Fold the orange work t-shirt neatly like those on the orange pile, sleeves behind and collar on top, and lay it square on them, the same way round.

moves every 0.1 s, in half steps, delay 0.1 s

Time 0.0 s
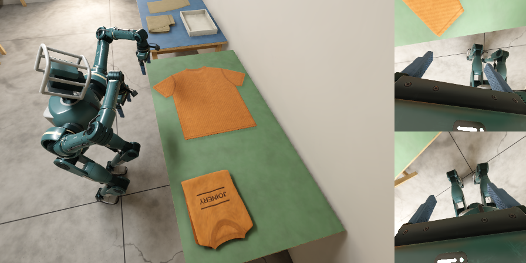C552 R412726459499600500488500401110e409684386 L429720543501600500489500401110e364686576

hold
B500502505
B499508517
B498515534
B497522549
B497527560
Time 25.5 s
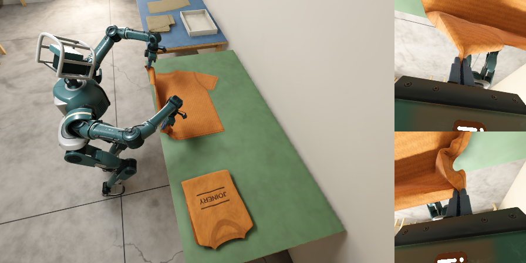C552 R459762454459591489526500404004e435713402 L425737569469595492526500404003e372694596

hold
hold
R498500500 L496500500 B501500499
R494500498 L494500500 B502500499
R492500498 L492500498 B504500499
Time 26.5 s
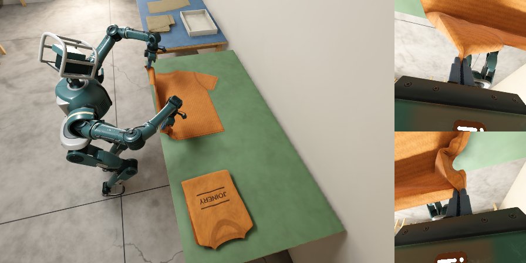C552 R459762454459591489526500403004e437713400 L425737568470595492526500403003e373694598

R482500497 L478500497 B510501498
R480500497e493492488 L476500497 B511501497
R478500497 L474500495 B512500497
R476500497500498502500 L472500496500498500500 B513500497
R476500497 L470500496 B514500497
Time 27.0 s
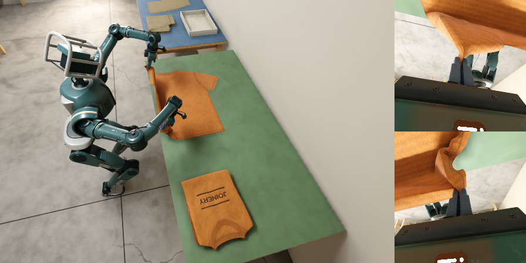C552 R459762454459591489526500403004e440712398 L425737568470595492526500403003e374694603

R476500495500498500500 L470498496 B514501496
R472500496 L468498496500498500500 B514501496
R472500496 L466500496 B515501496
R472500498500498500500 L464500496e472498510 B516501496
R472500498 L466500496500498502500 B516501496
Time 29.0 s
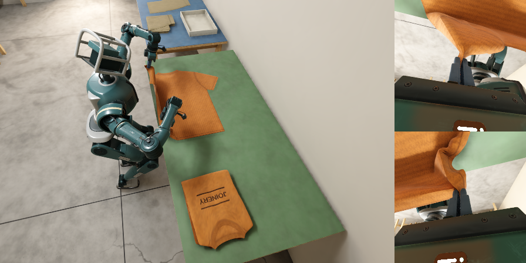C552 R459762454459591489526500403004e459712389 L425737568470595491526499403003e389702622

R480500497498498502500 L476500497502498502500 B511501497
R482500497 L476498497 B510501497
R482500497500498500500 L478498497 B510501498
R484500497 L482500497500500500500 B509500498
R486500499 L484500497 B508500498
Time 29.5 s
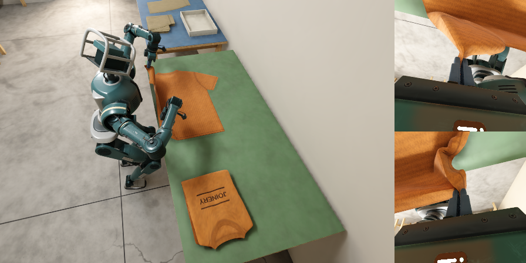C552 R458762454459591489526500404004e463713388 L425736569470595492526500403003e392704625

R488500499 L486500497 B507500498
R490498499 L488500499500498500500 B506500499
R494498500 L490500501e488498501 B504500499
R496500500 L492500500 B503500499
R496500498
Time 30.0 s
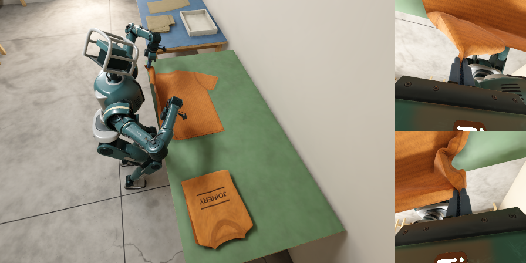C552 R459762454459591489526500403004e465713387 L425737568470595492526500404003e394705626

R498502498
R498500500
hold
hold
hold
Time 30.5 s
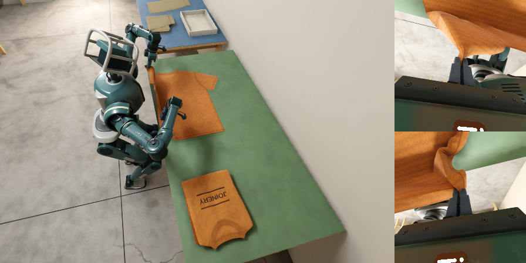C552 R458762454459591489526500403004e465713387 L425737568470595492526500404003e394705626

hold
hold
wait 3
R504500502498500502500 L512500503498500504500
R508502504498500506500 L524502507498500508500
R512502503498500508500 L533504510499500512500
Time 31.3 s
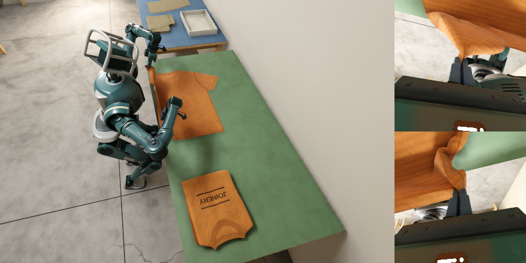C552 R459762454458590489526500403004e465713387 L426737569469595491526500404003e395704626

R512502503499500510500 L537506510497500512500
R514502503497500510500 L541508512495500514500
R516504505495500512500 L547512513495500516500
R518506507495498514500 L555518515495500518500
R520508505497498516500 L559522515495500520500
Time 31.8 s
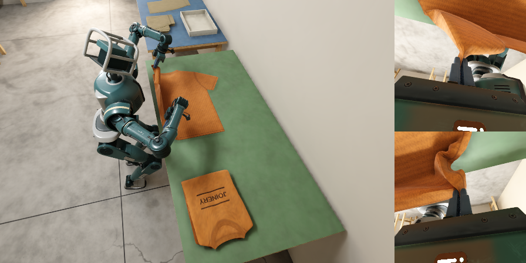C552 R463763455450585487525500403004e469714391 L437738572456589488526500404003e404702624

R522508505495500518500 L561530515493500524500e563492478
R520508505495500518500 L561540515493502524500
R518510507495500518500 L559550517495502522500
R516512505495500518500 L557556515495500522500
R516514505495500518500e518504529 L551556513495500516500
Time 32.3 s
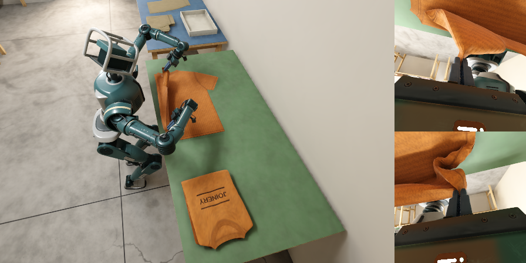C552 R468765457436575483526500403004e474717398 L453748576438576483526500403003e421703618

R516516505495500518500e518502531 L543554512497500510500
R516516505495500514500e516504527 L533550510498500506500
R514518503497500512500e513502525 L528546506498500504500
R514518503497500510500e511494525 L524542505
R514520503497500510500e511498525 L520536505500500502500
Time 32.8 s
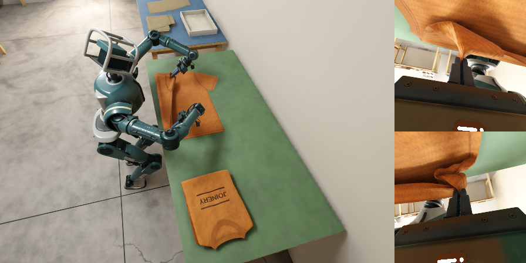C552 R472770458425563480526500403004e479718405 L465762579430569481526500403003e434709613

R514520503498498508500e511506523 L514532505500500504500
R510520503498498506500e509508520 L512526503
R506512502 L506516502
L502506500500500500500
hold
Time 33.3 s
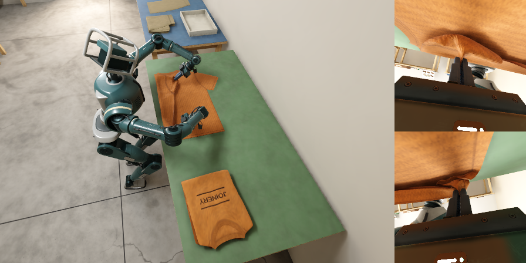C552 R476774459421557478527500404004e481719411 L469770580428567481526500404003e439714610

hold
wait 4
R500500500500500502500 L496500500
R500502498 L492502498
R498504498500500502500 L490504499500500502500
R498504496 L488506499
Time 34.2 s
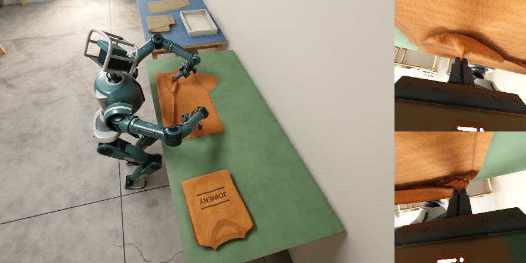C552 R476774458421557478527500404004e481719411 L467770580428567481526500403003e438714611

R498504496498500502500 L484508497498500504500
R498506496498500502500 L482508497
R498506496 L482506497
R500504496500500502500 L484506497500500502500
R500502496 L488504497
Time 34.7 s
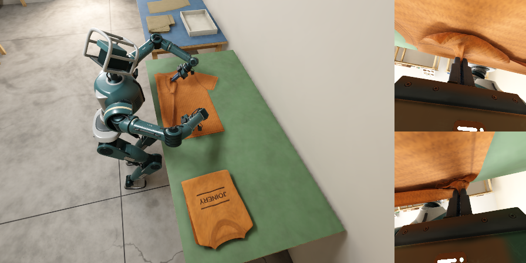C552 R475776457420556478526500404004e481720410 L463772579427565480526500403003e436715613

R500502498500500502500 L492504498500500502500
R498502498 Le502494498
hold
hold
hold
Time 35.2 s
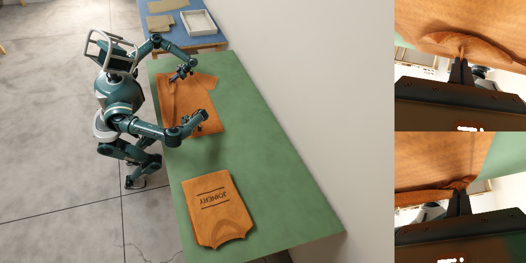C552 R475776457419555478526500404004e481721410 L462773579426564480526500403003e436714613

R500498500 L496492500500500498500
R498494500500500498500 L492482498500500496500
R496492500500500496500 L488476497502500494500
R496492500502500496500 L486474497502500494500
R496490498502500496500 L486470497502500494500
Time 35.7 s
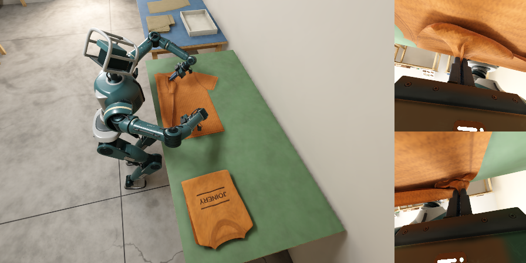C552 R474775457420556478526500404004e481720409 L460769578428567480526500403003e433712614

R494490498502500494500 L484466495502500494500
R492488498502500494500 L478462493504500492500
R492486498502500494500 L474460493504500492500
R490484499502500494500 L469456492503500490500
R490482497502500492500 L463452490501500490500e457478514
